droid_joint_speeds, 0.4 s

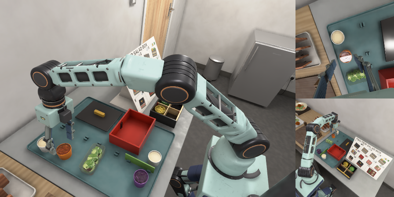R joints -32 49 -24 62 24 72 9, 619 239 89, -1 10 -99, -1 -99 -10, 69. Torso joints 302. Base. Camera 229 491 663, 24 -73 -64, -90 -41 12

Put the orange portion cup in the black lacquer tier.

[0.01, 0.05, 0.02, 0.06, 0.01, -0.10, -0.03, 0.50, 0.000, 0.000, 0.000, 0.000]
